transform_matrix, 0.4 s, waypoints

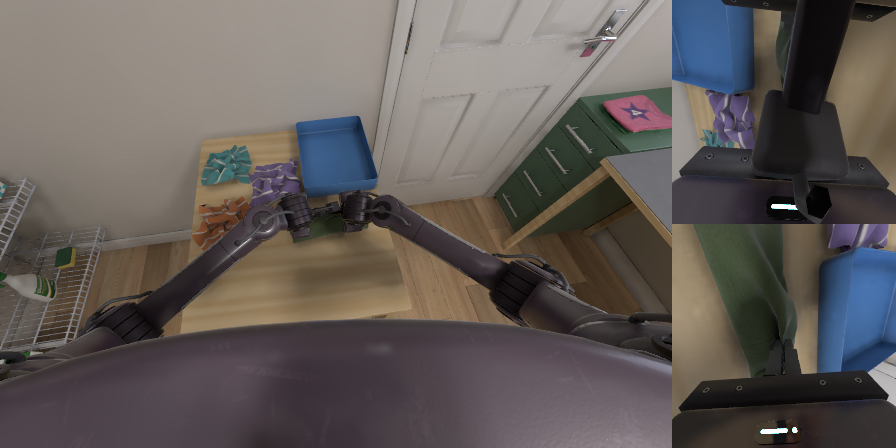R 554 -49 798, 49 9 -87, 86 10 50, 2. L 520 79 839, 47 4 -88, -88 -9 -47, 16. Base. Camera 121 -3 1509, 49 -2 -87, -4 -100 0
right matrix: -0.132 0.862 0.490 0.554 0.991 0.100 0.091 -0.049 0.029 0.498 -0.867 0.798; gripper: 0.002
left matrix: 0.101 -0.876 0.471 0.520 -0.995 -0.094 0.037 0.079 0.012 -0.472 -0.881 0.839; gripper: 0.016
base: 0.000 0.000 0.000

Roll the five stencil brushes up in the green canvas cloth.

right matrix: -0.132 0.861 0.491 0.554 0.991 0.100 0.090 -0.048 0.029 0.498 -0.867 0.799; gripper: 0.030
base: 0.000 0.000 -0.001
